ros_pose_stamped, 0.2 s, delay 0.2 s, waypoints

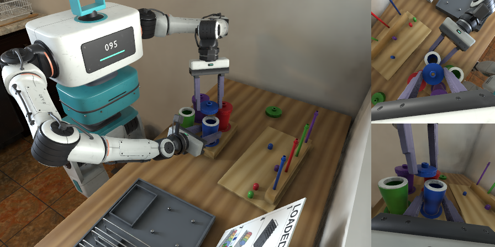R 440 162 924, 6 95 -31, 100 -6 0, 56. L 406 190 1007, 19 -17 -97, -66 -75 0, 68. Base. Camera 855 -512 1578, -49 62 -62, 78 62 1
right_pose: {position: {x: 0.4401, y: 0.1619, z: 0.9242}, orientation: {x: -0.589, y: -0.555, z: -0.428, w: 0.403}}
right_gripper: {position: 0.0559}
left_pose: {position: {x: 0.4058, y: 0.1901, z: 1.0069}, orientation: {x: 0.928, y: -0.350, z: 0.121, w: 0.046}}
left_gripper: {position: 0.0680}
base: {forward: 0.0000, left: 0.0000, turn_left: 0.000}

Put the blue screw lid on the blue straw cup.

right_pose: {position: {x: 0.4404, y: 0.1613, z: 0.9239}, orientation: {x: -0.590, y: -0.554, z: -0.427, w: 0.403}}
right_gripper: {position: 0.0460}
left_pose: {position: {x: 0.4081, y: 0.1881, z: 1.0065}, orientation: {x: 0.928, y: -0.349, z: 0.122, w: 0.046}}
left_gripper: {position: 0.0581}
